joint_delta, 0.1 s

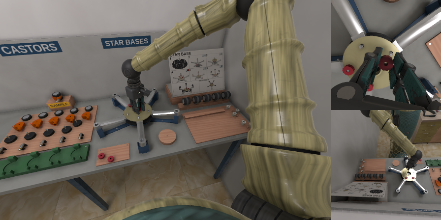R joints 133 27 38 109 -56 -56 30, 705 -126 136, 0 0 -100, -40 92 0, 26. Torso joints 577. Base. Head -24 42. Camera 127 -34 625, 68 -30 -66, -40 -91 0

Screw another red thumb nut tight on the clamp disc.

R496539505484481467381491 B500500500 E501500
